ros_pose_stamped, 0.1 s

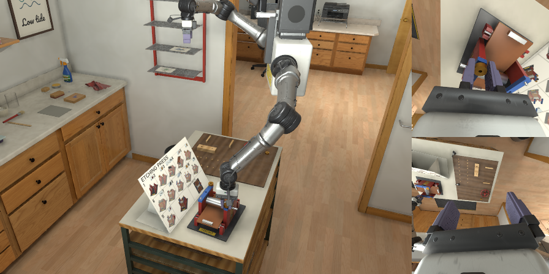R 544 -86 699, 0 0 -100, 0 -100 0, 94. L 307 647 155, 0 0 -100, 99 -12 0, 23. Base. Camera 345 1841 1195, 4 -86 -50, -100 -5 1
right_pose: {position: {x: 0.5442, y: -0.0864, z: 0.6994}, orientation: {x: -1.000, y: 0.000, z: 0.000, w: 0.000}}
right_gripper: {position: 0.0940}
left_pose: {position: {x: 0.3068, y: 0.6473, z: 0.1547}, orientation: {x: 0.747, y: 0.665, z: 0.001, w: 0.001}}
left_gripper: {position: 0.0232}
base: {forward: 0.0000, left: 0.0000, turn_left: 0.000}

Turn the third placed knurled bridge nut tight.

right_pose: {position: {x: 0.5442, y: -0.0866, z: 0.6992}, orientation: {x: -1.000, y: 0.000, z: 0.000, w: 0.000}}
left_pose: {position: {x: 0.3063, y: 0.6460, z: 0.1537}, orientation: {x: 0.880, y: 0.475, z: 0.000, w: 0.001}}
left_gripper: {position: 0.0003}
base: {forward: 0.0001, left: 0.0001, turn_left: 0.000}
